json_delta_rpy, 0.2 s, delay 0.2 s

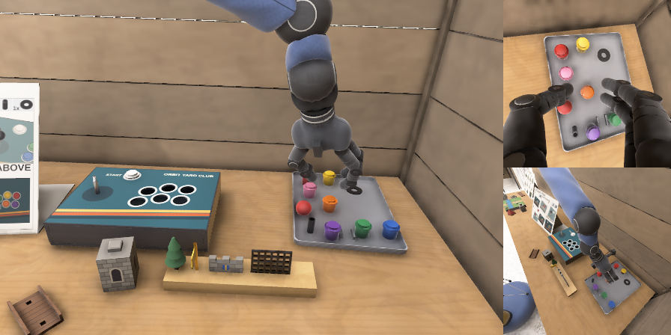R 209 -1031 91, 8 -46 -88, -87 -46 17, 48, tips 0 -36 176, 15 34 178, -15 35 178. Base. Camera -149 -472 443, 65 -60 -47, -67 -74 3

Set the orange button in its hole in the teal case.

{"arm": {"position": {"x": 0.1, "y": 0.3, "z": 0.3}}}
